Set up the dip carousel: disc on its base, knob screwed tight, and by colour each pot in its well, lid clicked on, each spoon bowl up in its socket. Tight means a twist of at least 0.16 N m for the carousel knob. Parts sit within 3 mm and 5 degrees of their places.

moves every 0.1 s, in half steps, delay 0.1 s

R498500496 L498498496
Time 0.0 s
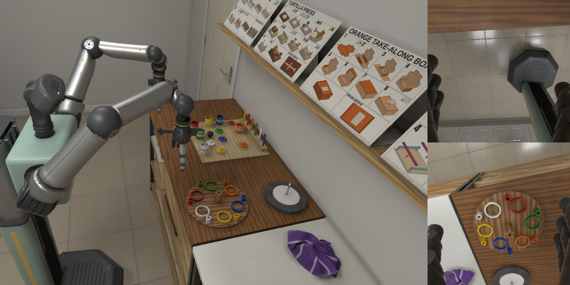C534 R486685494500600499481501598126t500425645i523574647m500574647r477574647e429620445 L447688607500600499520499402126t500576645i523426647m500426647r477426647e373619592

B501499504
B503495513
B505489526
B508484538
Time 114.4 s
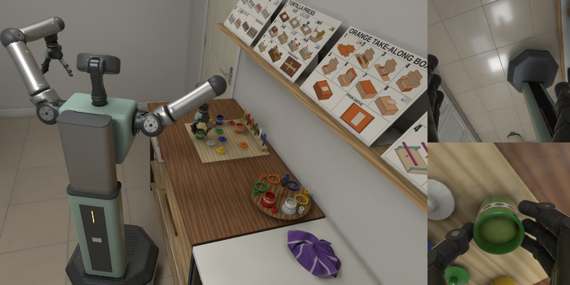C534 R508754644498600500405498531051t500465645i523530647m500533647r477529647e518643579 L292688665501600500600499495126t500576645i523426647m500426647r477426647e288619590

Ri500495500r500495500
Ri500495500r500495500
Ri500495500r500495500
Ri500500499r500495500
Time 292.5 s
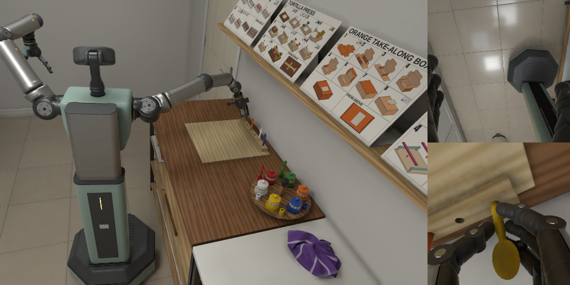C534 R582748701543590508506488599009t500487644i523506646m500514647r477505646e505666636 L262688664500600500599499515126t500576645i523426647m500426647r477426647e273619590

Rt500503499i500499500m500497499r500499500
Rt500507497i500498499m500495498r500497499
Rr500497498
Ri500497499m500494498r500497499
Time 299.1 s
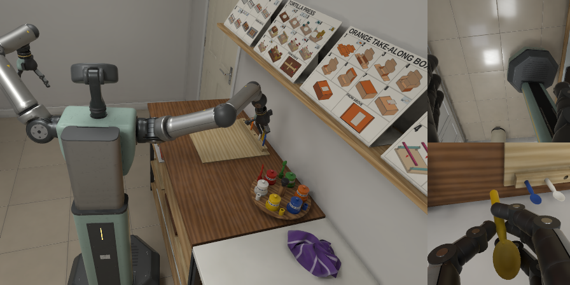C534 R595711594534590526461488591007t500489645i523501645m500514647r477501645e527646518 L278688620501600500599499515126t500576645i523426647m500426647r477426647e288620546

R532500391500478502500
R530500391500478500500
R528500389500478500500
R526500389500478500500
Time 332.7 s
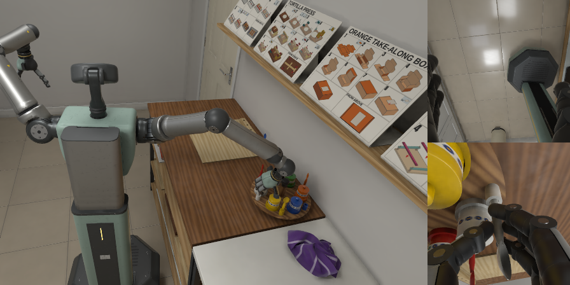C534 R584740514478590537405488471007t500486645i523498645m500511647r477503645e519644502 L278688620500600500599499515126t500576645i523426647m500426647r477426647e288620547

R498510498
hold
R500502498
R498500498
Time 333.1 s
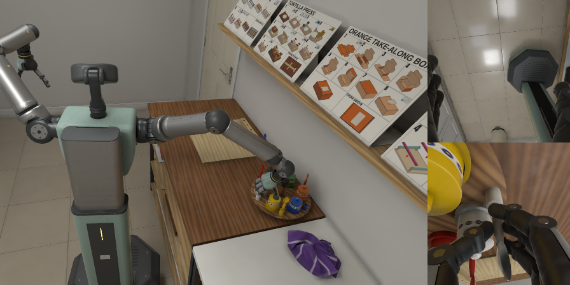C534 R584742514478590537405488471007t500486645i523498645m500511647r477503645e519645502 L278688620500600500599499515126t500576645i523426647m500426647r477426647e288620547

hold
hold
R498500500
Rt500504499m500493498
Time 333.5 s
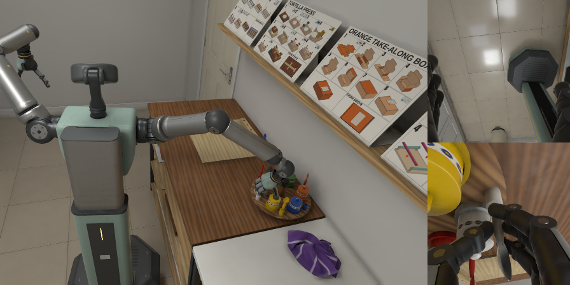C534 R584742514478590537405488471007t500486645i523498645m500511647r477503645e519645502 L278688620501600500599499515126t500576645i523426647m500426647r477426647e288620546

R496498500t500501499m500498499
Rt500499500m500501500
R498498498i500501500r500501500
Rt500499500i500502500r500502500
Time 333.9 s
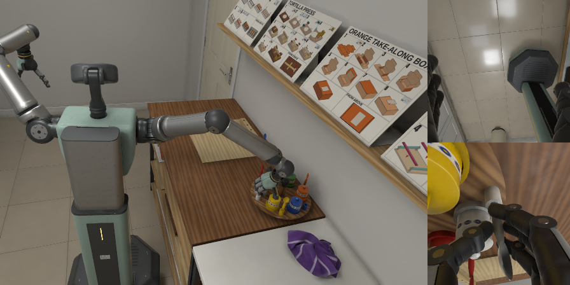C534 R584742514478590536405488471010t500485645i523498645m500512647r477503645e519644502 L278688620501600500599499515126t500576645i523426647m500426647r477426647e288620546

Rt500499500m500501500
R498494498t500496500i500504500m500503500r500504500
R498490498t500493500i500510501m500507500r500510501
R500486498t500490500i500517501m500509499r500515501
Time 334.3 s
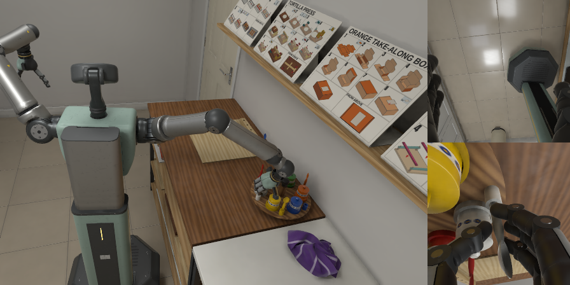C534 R584741514478590536405488471014t500483645i523501644m500514647r477506645e519644502 L278688620500600500599500515126t500576645i523426647m500426647r477426647e288620547

R500482498t500489500i500518501m500510499r500516501
R498478498t500488500i500520501m500511500r500515501
R498468498t500492500i500514501m500507500r500511501
R498454500t500496500
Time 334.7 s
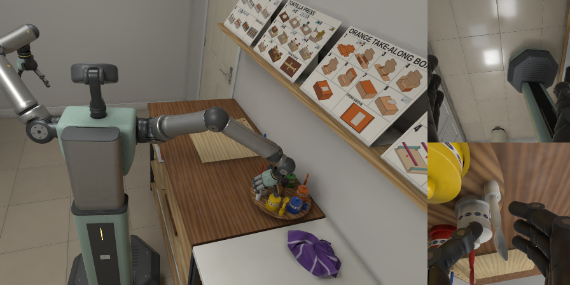C534 R584737514478590536405488471038t500471645i523523646m500526646r477524646e518642502 L278688620500600500599500515126t500576645i523426647m500426647r477426647e288620547

R499432506500502500500t500499500
R499420516500506500500t500502500i500499500m500499500r500498500
R503438534498512500500i500501500m500501500r500499500
R505464550496516500500t500504499i500499500m500499500r500498499
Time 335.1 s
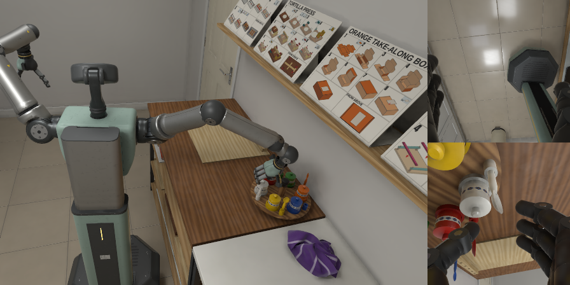C534 R584723517479591537404488475041t500469645i523527646m500528646r477527647e514636504 L278688620500600500599500515126t500576645i523426647m500426647r477426647e288620547

R508480562496518500500t500501500r500499500e494490505
R511484575498524498500i500501500m500501500r500501500e500500496
R512488591498528498500t500503500i500499500m500499500r500499500e502504496
R511492597496532498500t500501500i500500501m500500501r500500501e506504503
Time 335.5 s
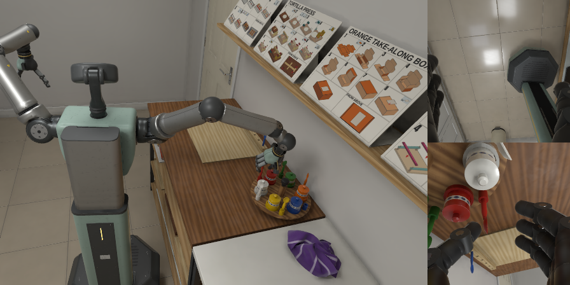C534 R587719533486592537401488491040t500471645i523527646m500528646r477526646e513634505 L278688620500600500599500515126t500576645i523426647m500426647r477426647e288619546

R511496601496532500500r500500501
R511498601498532498500t500504500i500498500m500498500r500498500
R512500603498532498500t500502500r500499499
R514496603500532498500t500503499i500497499m500497499r500497499
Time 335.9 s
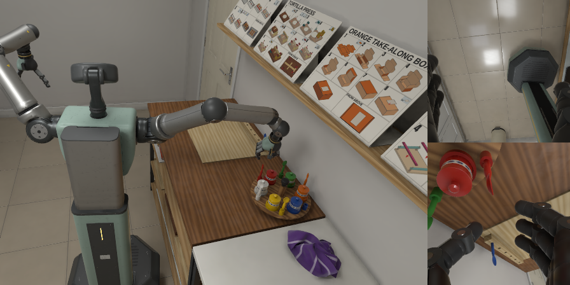C534 R590719555495593536402489516036t500473645i523526647m500527647r477525647e515635507 L278688620500600500599500515126t500576645i523426647m500426647r477426647e288619546

R513498601502532498500t500499500i500499500m500499500r500500499
R513498601502532498500t500499500m500499500r500501500
R511498601502532500500
R511498601502532500500
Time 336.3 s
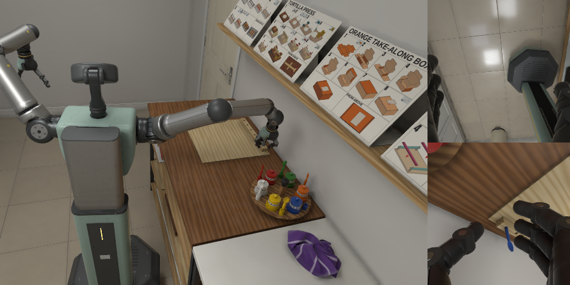C534 R594719578505593536408490539034t500474644i523525647m500525646r477525646e520638513 L278688620500600500599500515126t500576645i523426647m500426647r477426647e288619546

R513498601504532498500
R513498599506532497500
R511500599506532497500
R511508601506532497500
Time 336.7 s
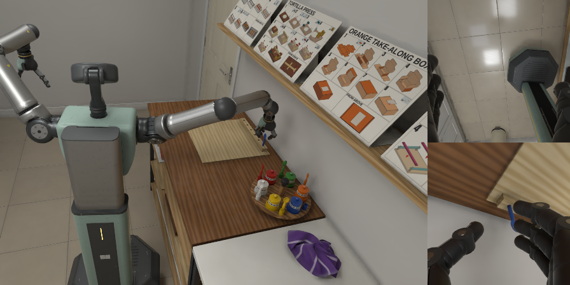C534 R597719601514592535421489560034t500473645i523525647m500525646r477525646e526642524 L278688620500600500599500515126t500576645i523426647m500426647r477426647e288619546

R511520599506530497500
R510538585508530497500
R508554568508528497500
R504556542506518497500
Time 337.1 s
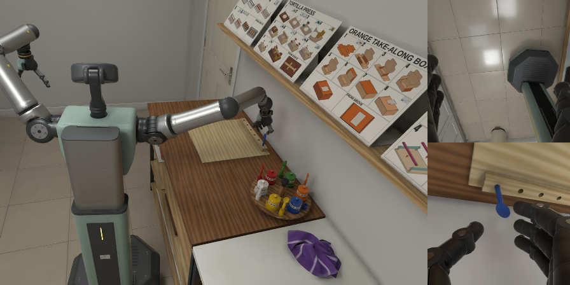C534 R600726622524591534437488576034t500473645i523525647m500525646r477525646e532649539 L278688621500600500599500515126t500576645i523426647m500426647r477426647e288619546

R502546518504508498500
R498526504
R498506498
hold
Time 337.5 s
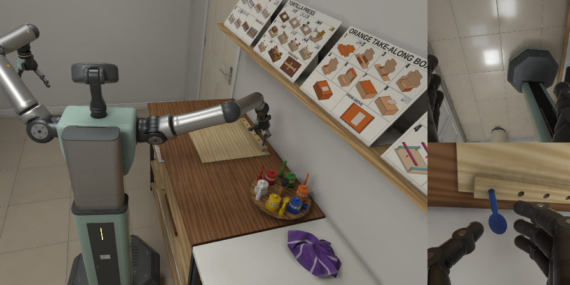C534 R601734626527590534441487580034t500473645i523525647m500525646r477525646e534656543 L278688620500600500599500515126t500576645i523426647m500426647r477426647e288619546

hold
R502508500
R506522503
R511534507
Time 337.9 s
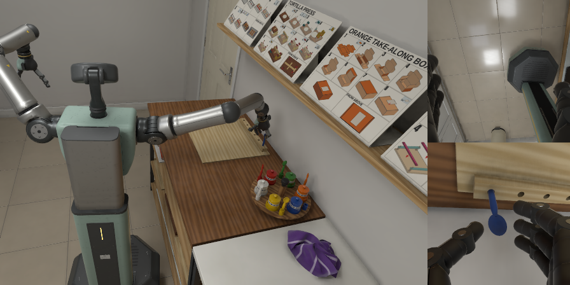C534 R601736627527590535441487580034t500473645i523525647m500525646r477525646e535656543 L278688620501600500599499515126t500576645i523426647m500426647r477426647e288619546

R515542509498500500500t500501500i500498500m500499500r500499500
R517542508t500504500i500495500m500495500r500496500
R515538509500500500500i500495500
R509526505t500504500i500495500m500495500r500496500
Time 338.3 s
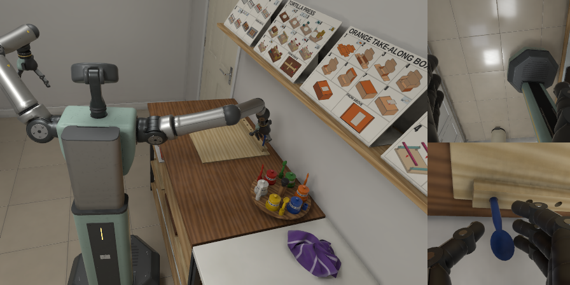C534 R605745629526590534441487580030t500475644i523522647m500522646r477523646e536662548 L278688620500600500599500515126t500576645i523426647m500426647r477426647e288619546

R504516502t500504500i500495500m500495500r500496500
Rt500504500i500495500m500495500r500496500
Rt500504500i500495500m500495500r500496500
Rt500504500i500495500m500495500r500496500
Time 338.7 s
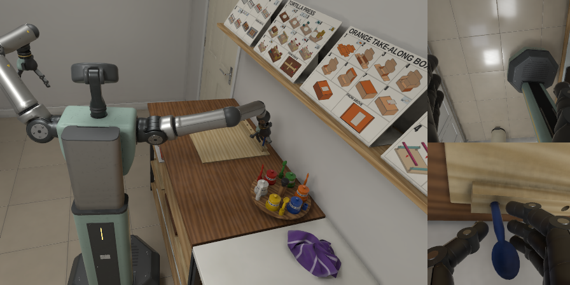C534 R606749630526590534441487580019t500480644i523516647m500517646r477519646e537666550 L278688620500600500599499515126t500576645i523426647m500426647r477426647e288619546

Rt500504500i500495500m500495500r500496500
Rt500504500i500495500m500495500r500496500
Rt500504500i500495500m500495500r500496500
Rt500504501i500495500m500495500r500496501
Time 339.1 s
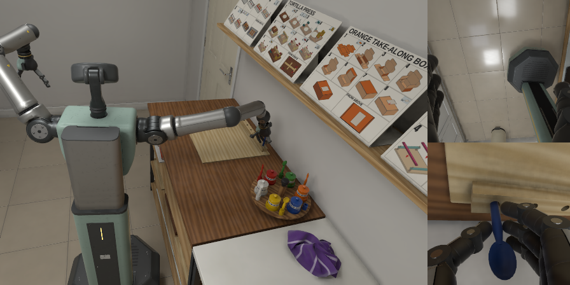C534 R606749630526590534441487580010t500484645i523510647m500512647r477514646e537666550 L278688620500600500599499515126t500576645i523426647m500426647r477426647e288619546

Rt500499501i500494500m500500499r500496501
Rt500498500m500500499r500495500
Rr500494499
Rt500502499r500499499
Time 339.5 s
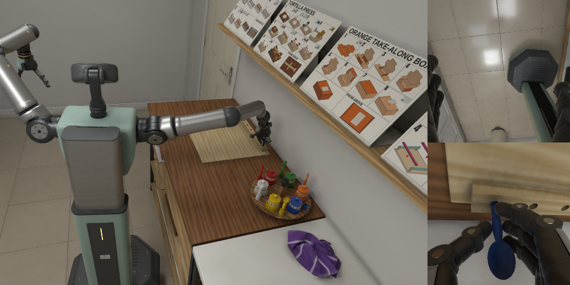C534 R606749630526590534441487580011t500483645i523505647m500512647r477509647e537666550 L278688620501600500599499515126t500576645i523426647m500426647r477426647e288619546

Rt500506498i500498499m500497499r500499499
Rt500509497i500497498m500496499r500498499
Rt500510497i500496498m500495498r500497499
Rt500508497m500494498
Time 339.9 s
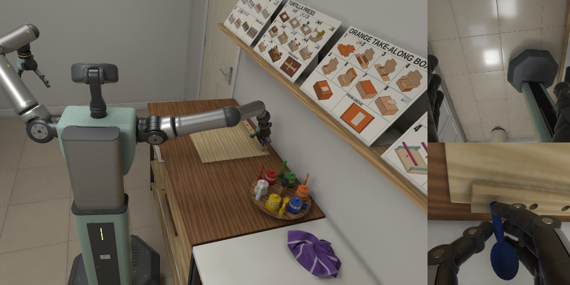C534 R606749630526590534441487580008t500486644i523502646m500512647r477507646e537666550 L278688620500600500599500515126t500576645i523426647m500426647r477426647e288619546

Rt500506498m500492497
Rm500491497
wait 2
R498496496
hold
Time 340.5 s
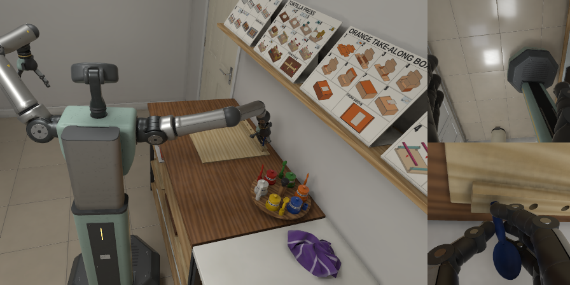C534 R606749630526590534441487580008t500487644i523500645m500513647r477505645e537666550 L278688620500600500599499515126t500576645i523426647m500426647r477426647e288619546

hold
hold
R498476498
R496454496
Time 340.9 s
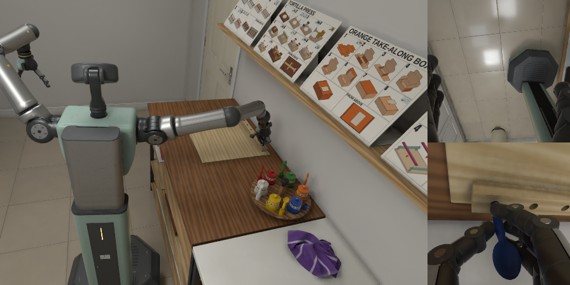C534 R606748630526590534441487580008t500487644i523500645m500512647r477505645e537666550 L278688620500600500599499515126t500576645i523426647m500426647r477426647e288619546

R485428491500504500500
R472414484500510500500
R456416462500514500500
R452432436500518500500e479444430
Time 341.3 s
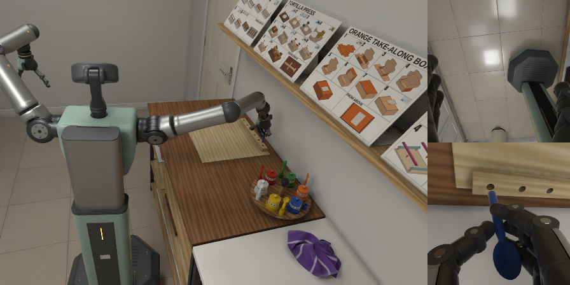C534 R602733628528590532445487583008t500487644i523500645m500512647r477505645e535658547 L278688620500600500599500515126t500576645i523426647m500426647r477426647e288619546

R470446414500520500500e477452424
R493454402500522502500e477464428
R513460400500520502500e480472438
R525464401500520502500
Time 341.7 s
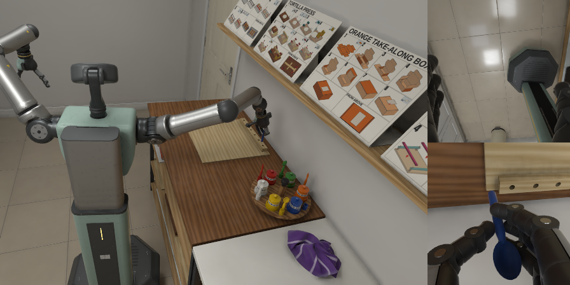C534 R598721609533590528459487590008t500487644i523500645m500512647r477505645e530648530 L278688620501600500599499515126t500576645i523426647m500426647r477426647e288620546

R533464403500520500500
R537464404498520500500
R539466404498522500500
R543470404500522500500m500490496r500499500
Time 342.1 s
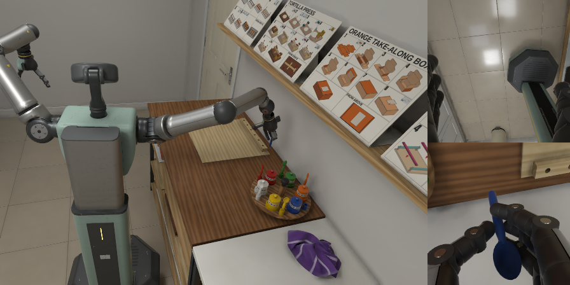C534 R605714588537590522473487595008t500487644i523500645m500512647r477505645e526644520 L278688620501600500599499515126t500576645i523426647m500426647r477426647e288619546

R545476405500520500500
R547480403500520500500
R545486403500520500500
R545492401500522498500
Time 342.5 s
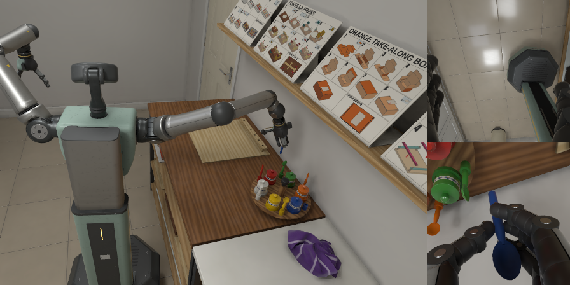C534 R616710567539590517488487598007t500487644i523500645m500512647r477504645e524643515 L278688620501600500599499515126t500576645i523426647m500426647r477426647e288619546

R545494399500522498500
R543496400500520500500
R541498400498520500500
R541498400498522498500
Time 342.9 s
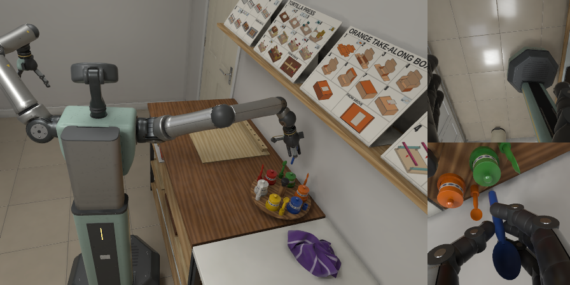C534 R626709546542590511504487599007t500487644i523500645m500512647r477504645e524644513 L278688620501600500599499515126t500576645i523426647m500426647r477426647e288619546

R539498400500522498500
R535498398500520500500
R532498395500520500500
R531504397500522498500
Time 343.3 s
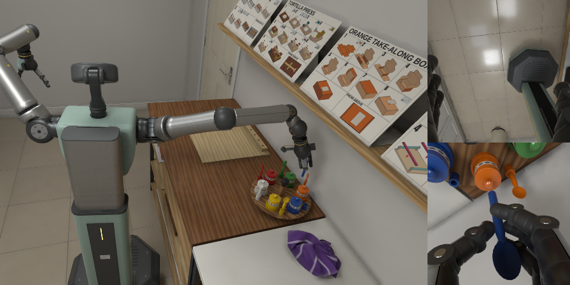C534 R634709524543590504519487597007t500487644i523500645m500512647r477504645e527648515 L278688620501600500599499515126t500576645i523426647m500426647r477426647e288619546

R526526407500522498500
R519550424498520498500
R510574455498518500500
R503588484500516500500
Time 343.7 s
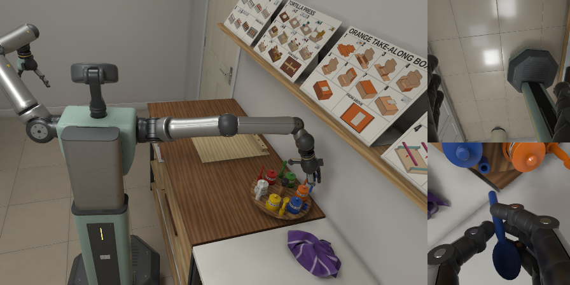C534 R640717505544590497534487593007t500487644i523500645m500512647r477504645e532657517 L278688620501600500599499515126t500576645i523426647m500426647r477426647e288619546

R500576498500510498500
R498552498
R496524498
hold
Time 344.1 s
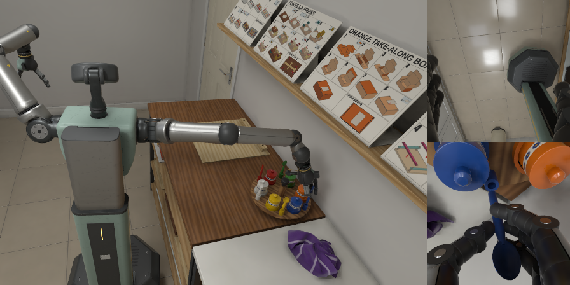C534 R640732505544590494539487591007t500487644i523500645m500512647r477504645e533664512 L278688620501600500599499515126t500576645i523426647m500426647r477426647e288619546

hold
hold
hold
Rt500505499m500489496
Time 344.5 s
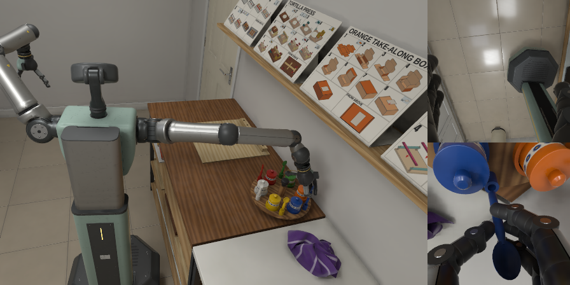C534 R640732505544590494539487591007t500487644i523500645m500512647r477504645e533665512 L278688620501600500599499515126t500576645i523426647m500426647r477426647e288619546

R498500498
R500504498
R500508498502500502500
R500510500
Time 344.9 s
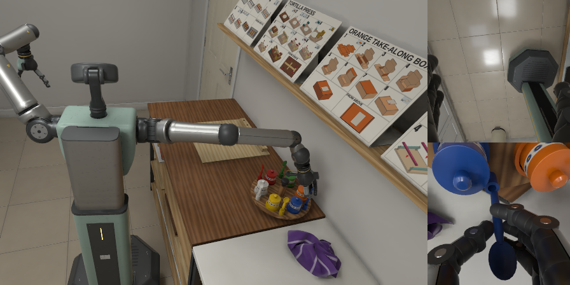C534 R640733505544590494539487591007t500486645i523500645m500511647r477504645e533665512 L278688620501600500599499515126t500576645i523426647m500426647r477426647e288619546

R500510498
R498508498
R498508498
R498498498
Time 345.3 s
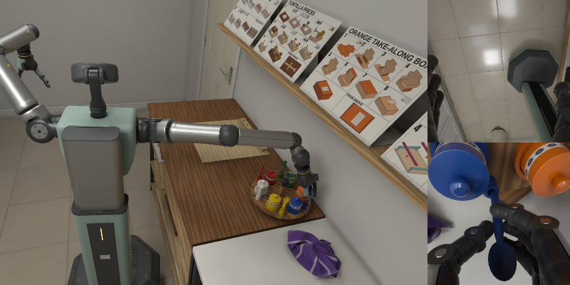C534 R640735505543590495539487591007t500486645i523500645m500511647r477504645e534667512 L278688620500600500599499515126t500576645i523426647m500426647r477426647e288619546

R498496498
hold
Rt500507497i500499500r500499500
hold
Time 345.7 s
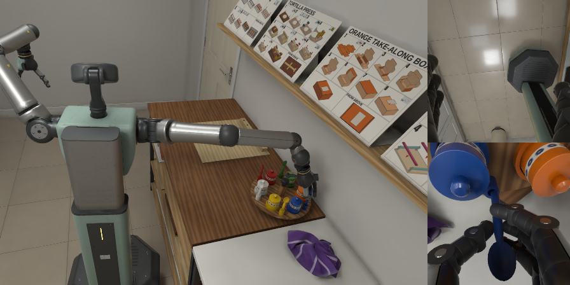C534 R640735505543590495539487591007t500486645i523500645m500511647r477504645e534667513 L278688620500600500599500515126t500576645i523426647m500426647r477426647e288619546

hold
R498488496
R498480498
R498484498
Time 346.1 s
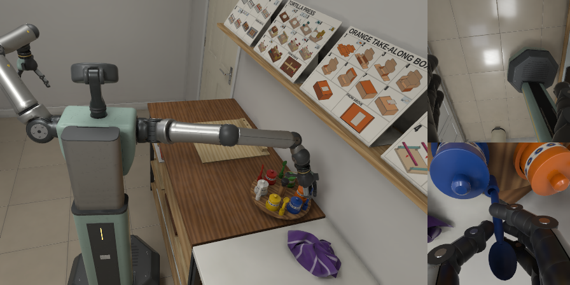C534 R640734505543590495539487591007t500486645i523499645m500511647r477503645e534666513 L278688620500600500599500515126t500576645i523426647m500426647r477426647e288619546

hold
hold
hold
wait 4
R500504500494500503500
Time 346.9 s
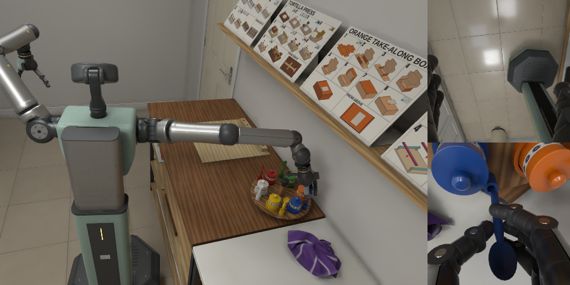C534 R640733505543590495539487591007t500486645i523499645m500511647r477503645e534666513 L278688620500600500599499515126t500576645i523426647m500426647r477426647e288619546

R500508500486500505500
R500506502490500505500
hold
hold
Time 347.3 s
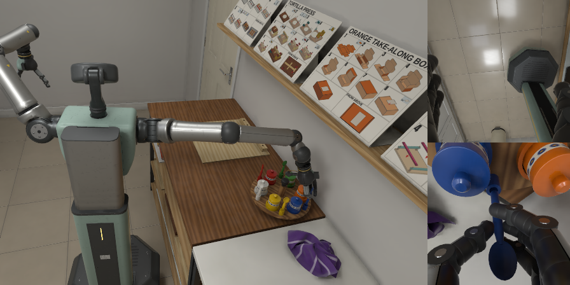C534 R640734506540591489540493592007t500486645i523499645m500511647r477503645e536667519 L278688620500600500599500515126t500576645i523426647m500426647r477426647e288619546

R496496496500500500500
hold
R498500498
R498502500498500498500
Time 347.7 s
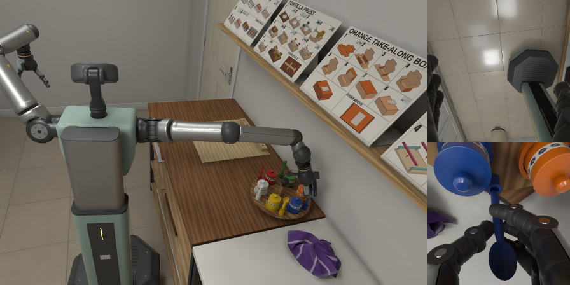C534 R640734505540591489540493592007t500486645i523499645m500511647r477503645e536667519 L278688620501600500599499515126t500576645i523426647m500426647r477426647e288619546

R498506498
R498506496500500500500
R498506496
R498508498
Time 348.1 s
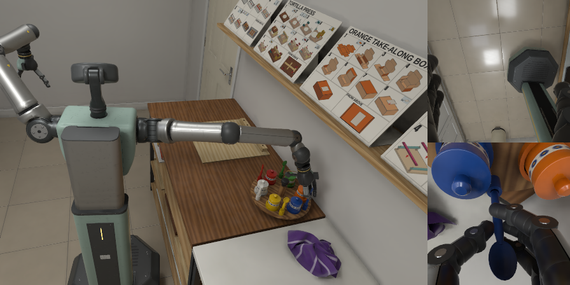C534 R640735505541591488540494592007t500486645i523499645m500511647r477503645e535667518 L278688620500600500599499515126t500576645i523426647m500426647r477426647e288619546

R498510498
R498508498
R498508498
R498508498
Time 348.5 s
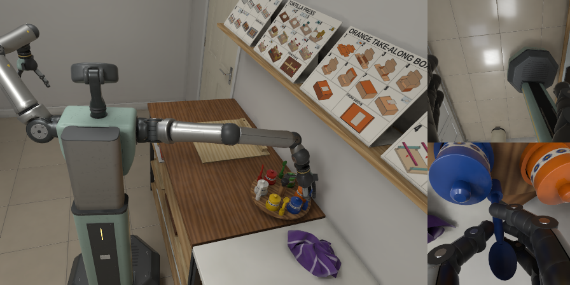C534 R640738505540591488540494592007t500486645i523499645m500511647r477503645e536668517 L278688620500600500599499515126t500576645i523426647m500426647r477426647e288619546

R500508498
R500508498
R498508498
R498508498
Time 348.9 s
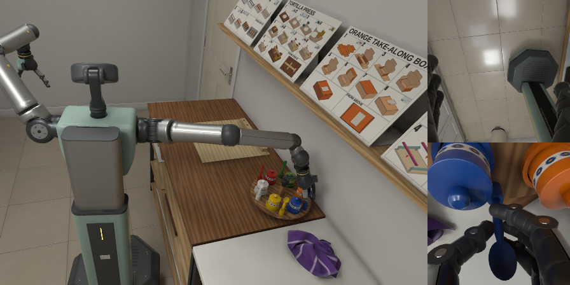C534 R640740505540591488540494592007t500486645i523499645m500511647r477503645e536670517 L278688620500600500599499515126t500576645i523426647m500426647r477426647e288619546

R498508496
R498508498
R498504498
hold
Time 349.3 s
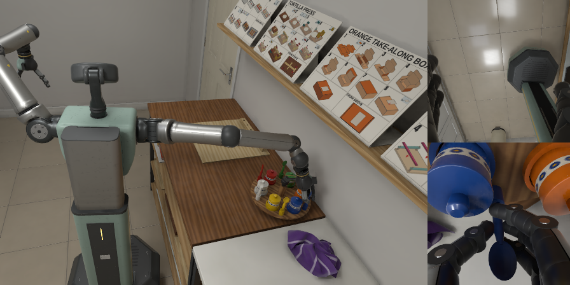C534 R640742505541591488540494592007t500486645i523499645m500511647r477503645e536671517 L278688620501600500599499515126t500576645i523426647m500426647r477426647e288619546

hold
Rt500503499m500495498
R498498498t500500501m500499500
Rt500499500i500501500m500501500r500501500
hold
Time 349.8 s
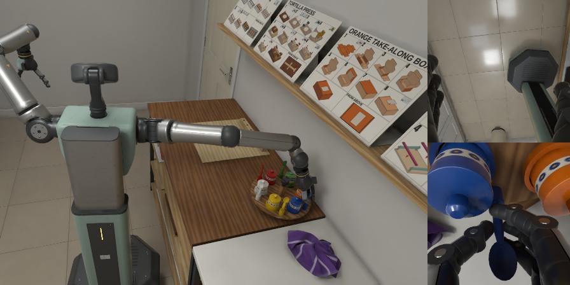C534 R640742505540591488540494592009t500486646i523499645m500512647r477503645e536670517 L278688620501600500599499515126t500576645i523426647m500426647r477426647e288619546

R498498498t500499499i500502500m500501499r500502500
R498494498t500499500i500502500m500501500r500502500
R498490496t500495500i500506501m500505500r500506501
R498486496t500492500i500514501m500508500r500513501
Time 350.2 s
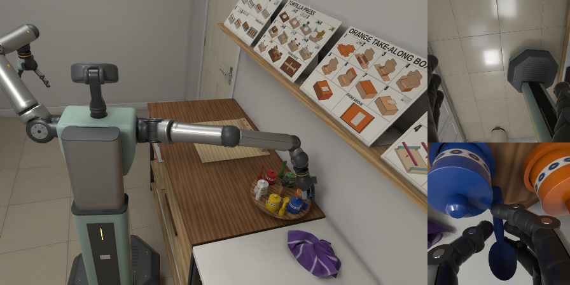C534 R640742505540591488540494592012t500484645i523501645m500514647r477505645e536670517 L278688620500600500599500515126t500576645i523426647m500426647r477426647e288619546

R498482498t500489500i500517501m500510500r500515501
R500476498t500489500i500518501m500510500r500516501
R500468498t500489500i500516501m500510500r500513501
R498456500t500494500i500511501m500506500r500509500
